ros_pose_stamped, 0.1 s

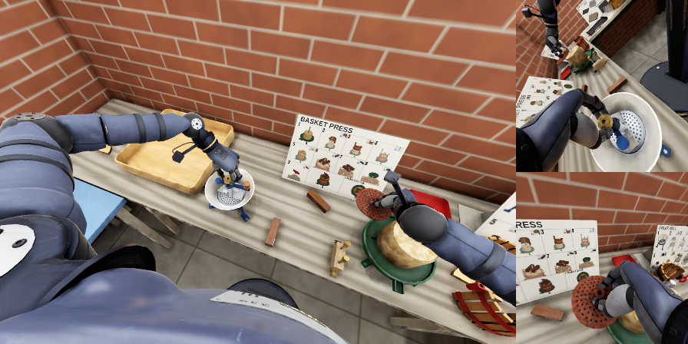R 488 -255 998, 29 30 -91, 72 -70 0, 7, tips 16 32 124, 16 62 125, 7 45 63, -10 43 56, -22 41 51. L 454 237 957, 0 0 -100, 16 99 1, 23, tips 17 -27 124, 24 -66 125, 6 -64 125, -10 -43 56, -22 -42 51. Base. Head 17 55. Camera 120 22 1543, 55 17 -82, 29 -96 0
right_pose: {position: {x: 0.4880, y: -0.2550, z: 0.9980}, orientation: {x: -0.899, y: -0.381, z: -0.198, w: 0.084}}
right_gripper: {position: 0.0067}
right_thumb: {thumb_x: 0.0160, thumb_y: 0.0319, thumb_z: 0.1244}
right_index: {index_x: 0.0157, index_y: 0.0625, index_z: 0.1252}
right_middle: {middle_x: 0.0065, middle_y: 0.0448, middle_z: 0.0629}
right_ring: {ring_x: -0.0097, ring_y: 0.0427, ring_z: 0.0562}
right_little: {little_x: -0.0216, little_y: 0.0414, little_z: 0.0510}
left_pose: {position: {x: 0.4542, y: 0.2368, z: 0.9570}, orientation: {x: 0.081, y: 0.997, z: 0.002, w: 0.002}}
left_gripper: {position: 0.0229}
left_thumb: {thumb_x: 0.0168, thumb_y: -0.0272, thumb_z: 0.1242}
left_index: {index_x: 0.0236, index_y: -0.0658, index_z: 0.1253}
left_middle: {middle_x: 0.0060, middle_y: -0.0643, middle_z: 0.1245}
left_ring: {ring_x: -0.0103, ring_y: -0.0427, ring_z: 0.0558}
left_little: {little_x: -0.0219, little_y: -0.0417, little_z: 0.0507}
base: {forward: 0.0000, left: 0.0000, turn_left: 0.000}
head: {pan: 0.297, tilt: 0.959}

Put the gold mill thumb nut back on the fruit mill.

right_pose: {position: {x: 0.4877, y: -0.2554, z: 0.9985}, orientation: {x: -0.899, y: -0.382, z: -0.197, w: 0.083}}
right_gripper: {position: 0.0000}
right_thumb: {thumb_x: 0.0170, thumb_y: 0.0431, thumb_z: 0.1213}
right_index: {index_x: 0.0170, index_y: 0.0517, index_z: 0.1218}
right_middle: {middle_x: 0.0065, middle_y: 0.0444, middle_z: 0.0630}
right_ring: {ring_x: -0.0098, ring_y: 0.0430, ring_z: 0.0561}
right_little: {little_x: -0.0211, little_y: 0.0411, little_z: 0.0515}
left_pose: {position: {x: 0.4522, y: 0.2365, z: 0.9569}, orientation: {x: 0.308, y: 0.952, z: 0.000, w: -0.001}}
left_gripper: {position: 0.0079}
left_thumb: {thumb_x: 0.0213, thumb_y: -0.0676, thumb_z: 0.1050}
left_index: {index_x: 0.0206, index_y: -0.0438, index_z: 0.1172}
left_middle: {middle_x: 0.0054, middle_y: -0.0465, middle_z: 0.1158}
left_ring: {ring_x: -0.0104, ring_y: -0.0428, ring_z: 0.0554}
left_little: {little_x: -0.0214, little_y: -0.0412, little_z: 0.0517}
base: {forward: 0.0000, left: 0.0001, turn_left: 0.000}
